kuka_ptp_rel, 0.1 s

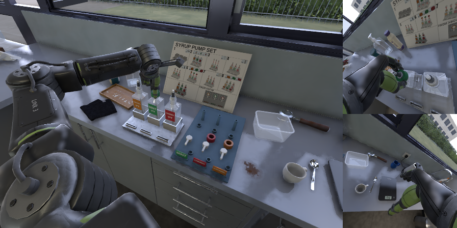R joints 98 23 -61 80 -120 100 -133, 584 -108 372, 0 0 -100, 100 0 0, 96, tips 15 -12 123, 21 106 124, 4 106 125, -13 107 122, -28 104 102. L joints 107 88 -105 102 56 -80 72, 431 563 176, -1 0 -100, -57 -82 0, 28, tips 16 -26 124, 24 -69 125, 5 -68 125, -10 -42 56, -22 -42 51. Torso joints 452. Base. Head 48 41. Camera 79 65 579, 50 56 -66, 74 -67 0

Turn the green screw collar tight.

R: PTP_REL {A1 -0.01, A2 -0.01, A3 -0.01, A4 -0.05, A5 -0.01, A6 -0.03, A7 -0.03}
L: PTP_REL {A1 -0.47, A2 1.78, A3 0.86, A4 -1.76, A5 5.63, A6 5.87, A7 -13.26}
L: GRIP(13.2)
